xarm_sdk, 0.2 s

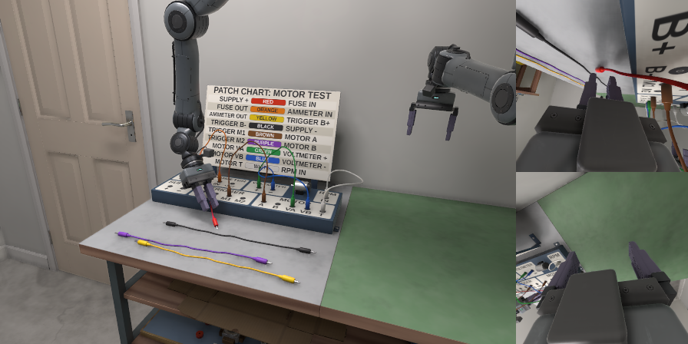R 369 -78 1121, 0 2 -100, 1 -100 -2, 94. L -32 440 914, -21 -61 -77, 95 -32 0, 22. Base. Camera -732 -156 1353, 80 49 -34, 52 -85 1
right.set_servo_cartesian([369.3, -78.1, 1121.3, -178.8, -0.3, 0.8])
right.set_gripper_position(850)
left.set_servo_cartesian([-31.8, 440.3, 913.5, -179.9, 40.0, 71.5])
left.set_gripper_position(200)
base.move(0.0, 0.0, 0.0)

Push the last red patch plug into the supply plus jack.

right.set_servo_cartesian([369.3, -78.1, 1121.4, -178.8, -0.3, 0.8])
left.set_servo_cartesian([-39.1, 426.2, 908.8, -180.4, 37.8, 64.7])
base.move(0.0, 0.1, 0.0)
